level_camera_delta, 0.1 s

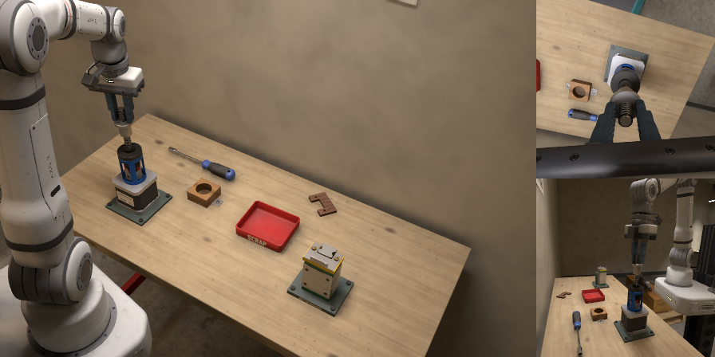R -316 731 999, 0 100 0, -98 0 21, 25. Base. Camera 1012, 1 68 74, 100 -2 0

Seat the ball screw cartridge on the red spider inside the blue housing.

R500500500500500500503
